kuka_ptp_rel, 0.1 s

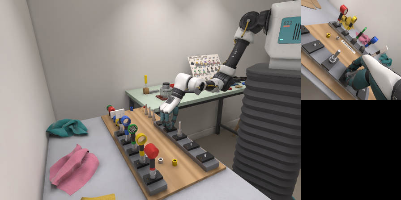R joints 10 16 94 9 -67 12, 503 -343 62, 0 1 -100, 98 -18 0, 14, tips 13 30 124, 24 59 126, 5 59 125, -10 41 59, -21 40 53. Torso joints 442. Base. Camera 1096 114 459, -67 -66 -34, -69 72 -4

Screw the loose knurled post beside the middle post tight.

PTP_REL {A1 1.66, A2 -3.03, A3 -2.79, A4 -9.03, A5 -2.61, A6 10.78}
GRIP(0.4)
